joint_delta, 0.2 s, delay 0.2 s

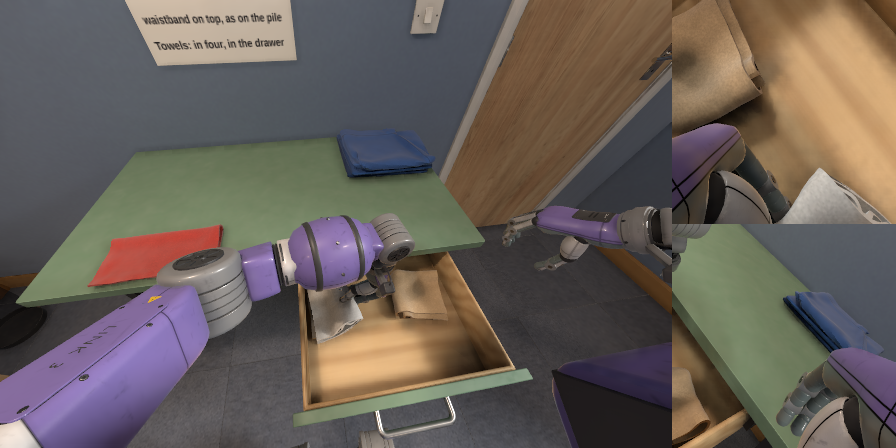R joints -35 64 60 118 -85 49 154, 374 -423 872, 8 3 -100, 90 42 9, 50, tips 15 14 124, 21 79 125, 4 80 126, -12 80 122. L joints 88 -5 -88 74 56 -94 -10, 394 -79 716, 0 71 -70, 0 70 71, 5, tips 15 -30 126, 19 -50 125, 4 -50 126, -13 -47 122. Torso joints 369. Base. Head -9 49. Camera 182 -12 1245, 65 -10 -75, -15 -99 0

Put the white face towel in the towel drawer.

R500500500500500500500501t500500500i500500500r500500500 L487429485357486538451495t503474491i500513495m501507496r500500500 B500500500
